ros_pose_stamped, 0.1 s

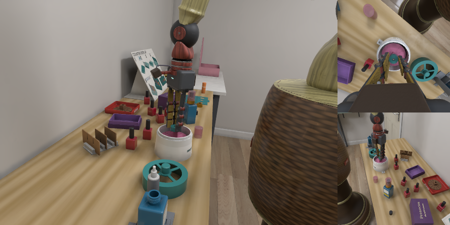R 433 84 105, 0 1 -100, -87 49 0, 27. Base. Camera 94 646 382, 52 -78 -34, -82 -57 7
pose: {position: {x: 0.4333, y: 0.0836, z: 0.1054}, orientation: {x: -0.503, y: 0.865, z: 0.002, w: 0.004}}
gripper: {position: 0.0268}
base: {forward: 0.0000, left: 0.0000, turn_left: 0.000}

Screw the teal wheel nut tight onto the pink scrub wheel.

pose: {position: {x: 0.4339, y: 0.0835, z: 0.1061}, orientation: {x: -0.505, y: 0.863, z: -0.001, w: 0.006}}
gripper: {position: 0.0370}
base: {forward: 0.0001, left: -0.0001, turn_left: 0.000}
